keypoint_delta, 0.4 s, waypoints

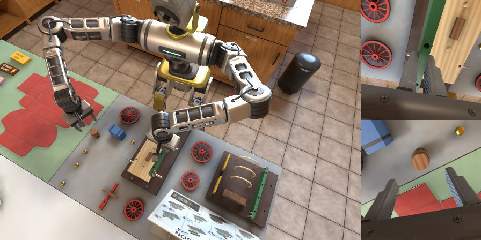R -416 833 425, 0 100 0, -67 0 -74, 70. L -44 756 281, 1 100 0, -89 1 45, 11. Base. Camera 953, 2 88 48, 100 -2 0

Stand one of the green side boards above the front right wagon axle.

R500500500 L411533533508500494488500504 B500500500
